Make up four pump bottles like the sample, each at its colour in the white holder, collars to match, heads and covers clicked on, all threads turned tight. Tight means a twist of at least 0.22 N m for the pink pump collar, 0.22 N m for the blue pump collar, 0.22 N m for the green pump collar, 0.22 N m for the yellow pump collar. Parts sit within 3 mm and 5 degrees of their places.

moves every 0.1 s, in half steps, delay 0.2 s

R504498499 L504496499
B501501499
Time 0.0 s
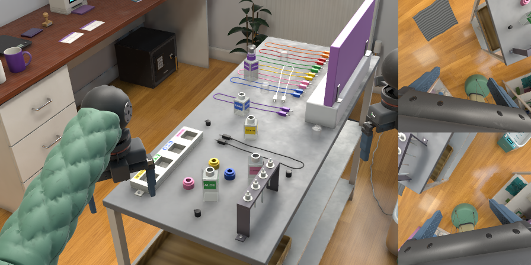C535 R602681479500600500593500536110e725644458 L456671432500600500593500536110e438634307

B502505498
B505509496
B508514493
B510519491
B512523489
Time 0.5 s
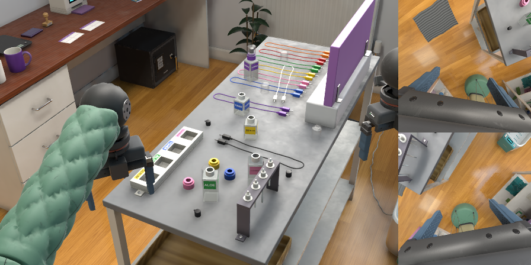C535 R601681479500600500594500535110e724645457 L454671434500600500593500535110e436634309

B515528486
B518532484
B519535483
B521539481
B524543479
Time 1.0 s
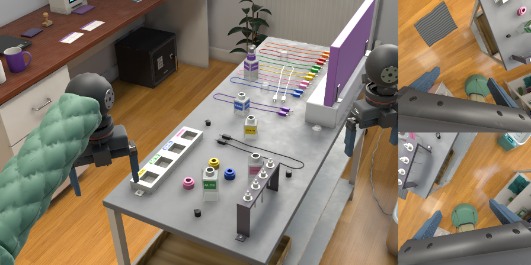C535 R593681483500600500595500531110e716645455 L444671445500600500595500531110e421634320

B526545478
L499498498 B527548477
B529552474
B529553474
R503496497 B531556472
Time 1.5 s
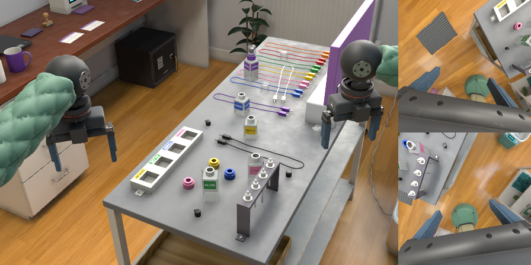C535 R581682490500600500598500522110e701645452 L429671465500600500597500522110e396634342

B532557472
B533559471
B534560470
B534559471
B535562470
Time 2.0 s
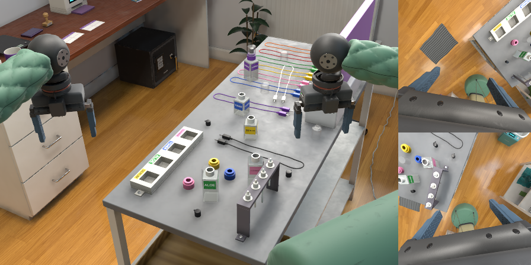C535 R566681500500600500599500511110e683644449 L413672492500600500599500512110e367634372

B533560471
B535561470
B534560470
B532558471
B532558471
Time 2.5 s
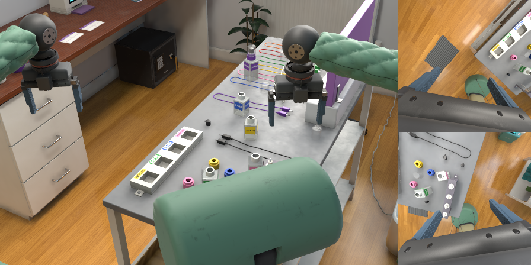C535 R553681512500600500600500500110e662644448 L399671522500600500600500500110e340634408

B531555473
B531554474
B529550475
B526547477
B524545478
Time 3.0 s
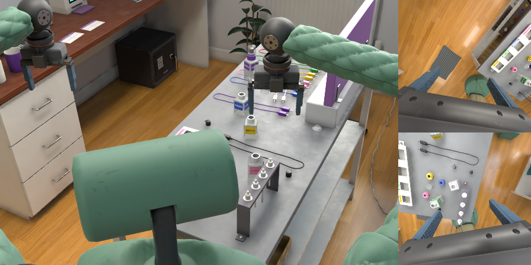C535 R541681525500600500599500489110e643644450 L390671551500600500599500490110e319634445

B523542479
B521537482
B519534484
B516529485
B514526487
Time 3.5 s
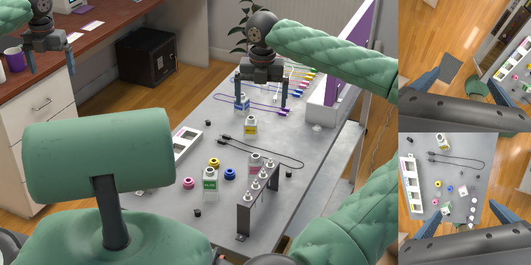C535 R534681536500600500598500482110e629644452 L385671573500600500598500482110e305634474

B511521490
B509517492
B507512494
B504507496
hold
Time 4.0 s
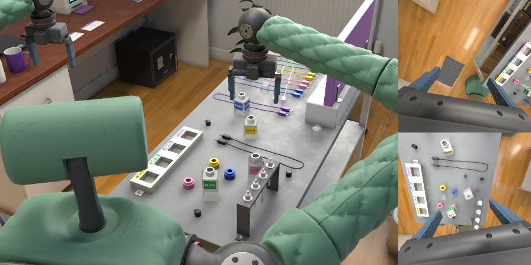C535 R530681541500600500597500478110e621644454 L383671584500600500597500478110e298634490

B500502498
B500504496
B500508493
B501511491
B501514488
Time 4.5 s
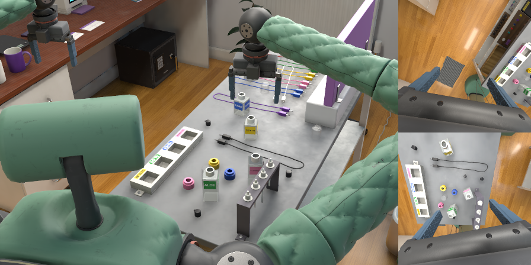C535 R530681541500600500597500476110e620644453 L384671586500600500597500476110e297634494

B501517485
B501521481
B501524479
B501526477
B502529475
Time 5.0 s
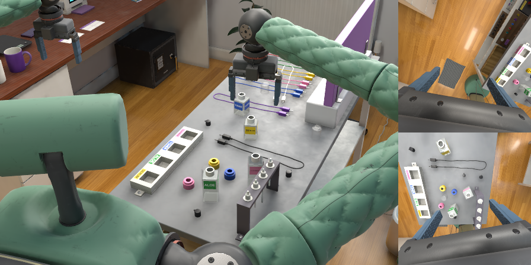C535 R530681539500600500596500471110e615644447 L387671593500600500596500471110e296634504

B502532472
B503535469
B503538467
B503540465
B503543462
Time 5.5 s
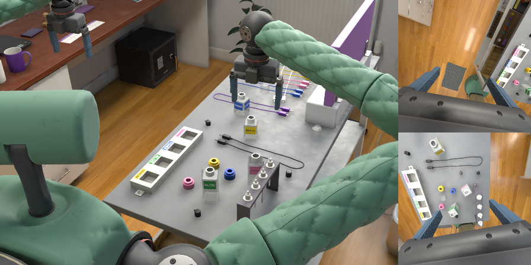C535 R531681535500600500592500461110e606644435 L393671604500600500592500461110e294634524

B503545461
B504547458
B504548457
B504551455
B504553454
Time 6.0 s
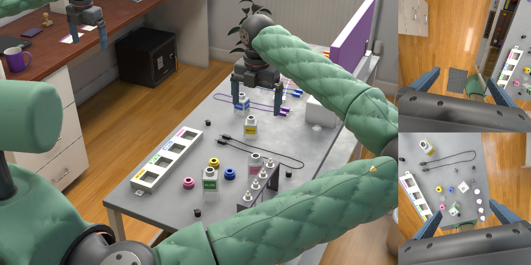C535 R531681529500600500585500447110e590644420 L405671618500600500585500447110e295634554

B504554453
B505556451
B505556450
B505557449
B505560448
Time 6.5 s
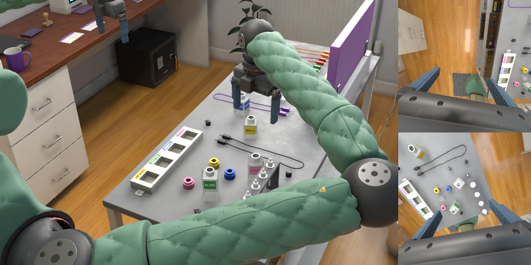C535 R529681522500600500574500432110e568644404 L422671632500600500574500433110e302634589

B505561447
B505562446
B506563445
B506563444
B506562445
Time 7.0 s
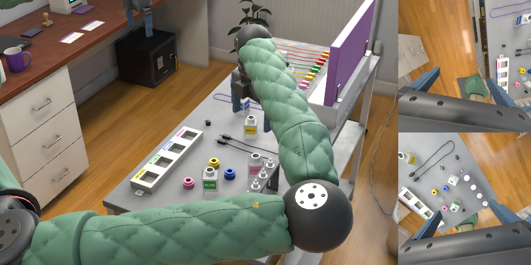C535 R526681515500600500559500419110e540644391 L444671644500600500559500419110e317634626

B506563445
B505562445
B505561446
B506563445
B506561447
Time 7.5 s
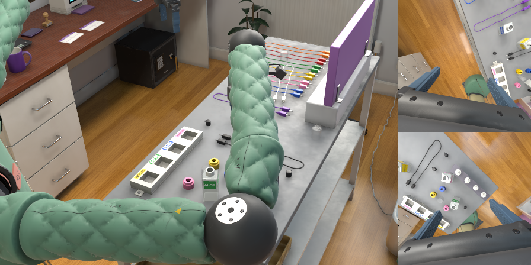C535 R522681508500600500540500408110e509645384 L469672652500600500540500408110e341634661

B505559447
B505560447
B505560447
B505557450
B505555452
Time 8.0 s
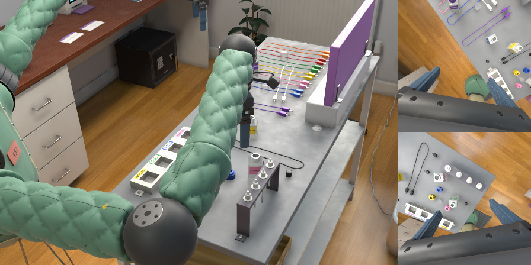C535 R516681502500600500520500402110e478645384 L494671654500600500520500402110e371634690

B505555451
B504552454
B504552455
B504549457
B504548457
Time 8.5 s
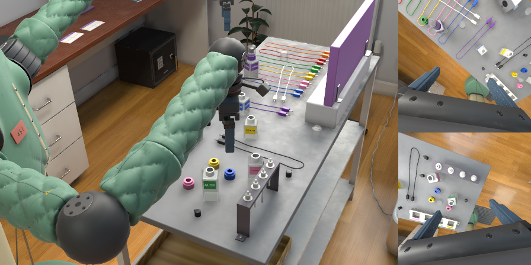C535 R510681499500600500502500400110e450645389 L517672652500600500502500400110e403634710

B503544461
B503542463
B503540465
B503538467
B503535469
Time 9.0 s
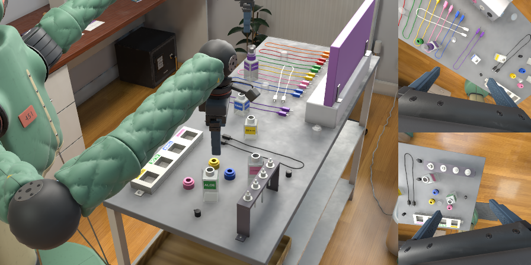C535 R504681496500600500486500401110e428645397 L535671647500600500486500401110e432634722

B502532472
B502529474
B502526477
B501524479
B501521482
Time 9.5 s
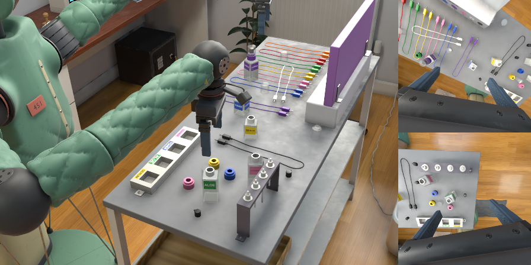C535 R500681495500600500475500403110e413645406 L547671641500600500475500403110e454634728

B501518484
B501515487
B501511490
B500508493
B500505496
